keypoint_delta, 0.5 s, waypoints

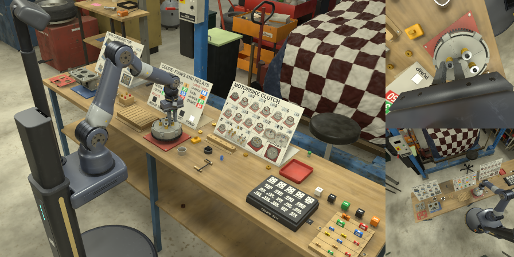R -104 987 1595, 0 100 0, -87 0 -50, 19. Base. Camera 1099, 0 55 84, 100 0 0

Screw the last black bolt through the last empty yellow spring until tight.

R500499500485501488516501514 B500500500
